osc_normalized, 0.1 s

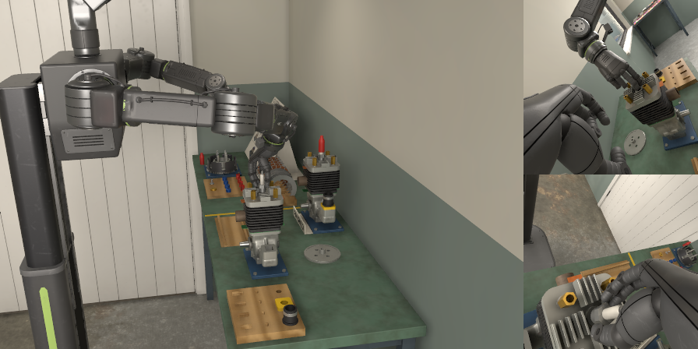R 481 2 243, 9 -16 -98, -52 84 -18, 26, tips 13 20 104, 20 58 106, 5 58 106, -8 34 55, -18 33 50. L 447 228 313, 12 -29 -95, -35 88 -31, 18, tips 14 -18 90, 14 -60 91, 5 -36 62, -8 -34 55, -18 -32 50. Base. Camera 230 -1392 776, 17 93 -34, 98 -18 -2

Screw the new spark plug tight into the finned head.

[-0.001, -0.004, -0.005, -0.011, 0.006, 0.048, 0.59, 0.000, 0.007, 0.000, 0.000, -0.012, 0.000, 0.001, -0.012, 0.000, 0.000, 0.000, 0.000, 0.000, 0.000, 0.000, 0.000, 0.003, -0.001, 0.000, 0.000, 0.000, 0.54, 0.000, 0.000, 0.000, 0.000, 0.000, 0.000, 0.000, 0.000, 0.000, 0.000, 0.000, 0.000, 0.000, 0.000, 0.000, 0.000, 0.000, 0.000]
